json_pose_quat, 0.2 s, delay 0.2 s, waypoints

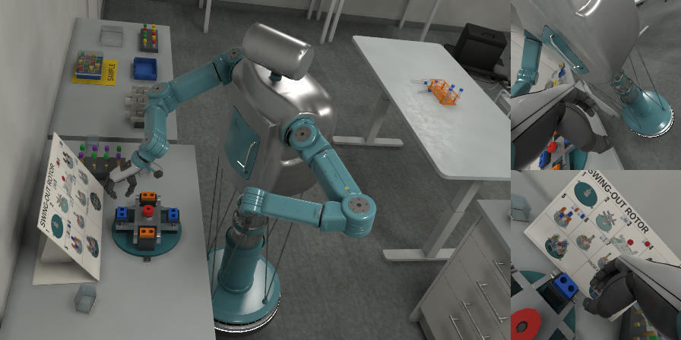R 538 -27 131, 1 0 -100, 98 -20 1, 26, tips 15 28 123, 21 68 125, 4 71 125. L 240 276 203, 0 -1 -100, 36 93 0, 53, tips 15 -13 124, 21 -81 125, 4 -81 125. Base. Camera 894 1137 1329, -46 -61 -64, -87 47 18
{"right": {"position": [0.538, -0.027, 0.131], "rotation": [0.002, 0.776, 0.631, 0.005], "gripper": 0.026, "thumb": [0.015, 0.028, 0.123], "index": [0.021, 0.068, 0.125], "middle": [0.004, 0.071, 0.125]}, "left": {"position": [0.240, 0.276, 0.203], "rotation": [0.002, 0.181, 0.983, -0.002], "gripper": 0.053, "thumb": [0.015, -0.013, 0.124], "index": [0.021, -0.081, 0.125], "middle": [0.004, -0.081, 0.125]}, "base": [0.000, 0.000, 0.000]}

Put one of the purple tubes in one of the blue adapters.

{"right": {"position": [0.507, -0.147, 0.141], "rotation": [-0.001, 0.628, 0.778, 0.001], "gripper": 0.023, "thumb": [0.015, 0.031, 0.123], "index": [0.021, 0.065, 0.125], "middle": [0.004, 0.069, 0.125]}, "left": {"position": [0.241, 0.275, 0.204], "rotation": [0.001, 0.181, 0.983, -0.002], "thumb": [0.015, -0.012, 0.124], "index": [0.022, -0.081, 0.125], "middle": [0.004, -0.082, 0.125]}}
